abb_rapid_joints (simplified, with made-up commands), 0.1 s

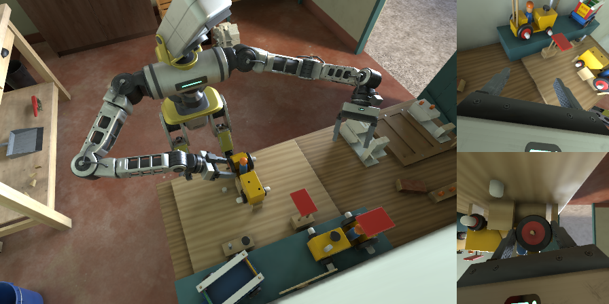R joints 70 43 -90 121 -105 30 158, 370 39 87, 13 82 -56, -97 -1 -24, 70. L joints 23 67 8 89 -82 79 -37, 493 436 218, 62 -48 -62, -61 -79 0, 90. Torso joints 374. Base. Camera 809 -86 918, -52 15 -84, 34 94 -5
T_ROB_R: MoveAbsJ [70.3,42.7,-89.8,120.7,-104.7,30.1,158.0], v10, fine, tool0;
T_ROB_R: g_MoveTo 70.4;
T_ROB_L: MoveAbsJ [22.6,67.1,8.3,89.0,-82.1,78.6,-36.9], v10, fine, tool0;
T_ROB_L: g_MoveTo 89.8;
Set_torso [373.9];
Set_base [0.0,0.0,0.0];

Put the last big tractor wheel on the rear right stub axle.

T_ROB_R: g_MoveTo 85.4;
